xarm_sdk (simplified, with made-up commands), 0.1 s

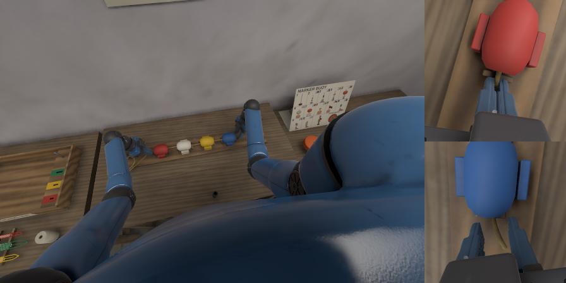R 509 -357 51, -3 18 -98, 100 7 -2, 33. L 589 171 43, -2 -42 -91, -100 6 -1, 5. Base. Camera 92 -25 855, 46 -18 -87, -36 -93 0
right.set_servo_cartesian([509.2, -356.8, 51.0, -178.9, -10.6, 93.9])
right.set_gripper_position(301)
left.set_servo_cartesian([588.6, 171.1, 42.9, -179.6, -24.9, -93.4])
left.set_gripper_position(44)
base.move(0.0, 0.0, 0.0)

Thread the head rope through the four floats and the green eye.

right.set_servo_cartesian([510.0, -356.3, 43.9, -178.9, -10.6, 94.2])
right.set_gripper_position(4)
left.set_servo_cartesian([588.6, 171.5, 42.7, -179.7, -24.9, -93.4])
left.set_gripper_position(0)
